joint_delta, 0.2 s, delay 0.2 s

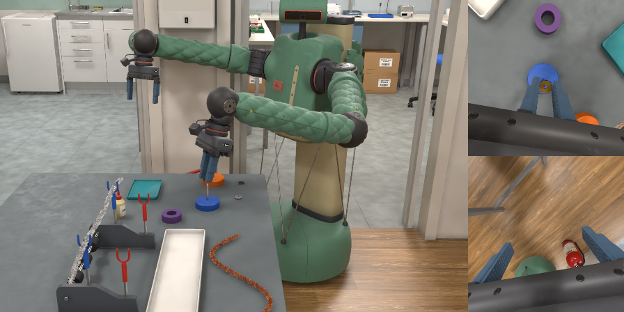R joints 103 35 -87 95 95 -91 42, 838 -92 168, 15 6 -99, 31 -95 -2, 110. L joints 82 43 -58 63 70 -94 6, 1017 502 93, 26 -4 -97, -14 -99 0, 21. Torso joints 441. Camera 1858 1545 654, -63 -69 -35, -74 67 1

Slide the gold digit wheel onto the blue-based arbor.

R500501500500500500500500 L496502501503499502500480
